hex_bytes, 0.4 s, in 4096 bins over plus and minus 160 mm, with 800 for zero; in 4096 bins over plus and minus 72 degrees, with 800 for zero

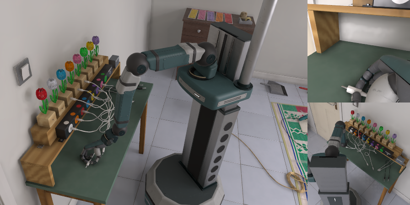R -251 1044 876, -16 79 -59, -97 0 26, 1, tips 18 34 106, 19 56 108, 6 44 71. Base. Camera 1040, 4 59 81, 100 -7 0

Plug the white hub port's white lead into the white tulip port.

9936FA5DA84C8588E5FFF7FA7EB8077FE7FD8038018027C2800800800
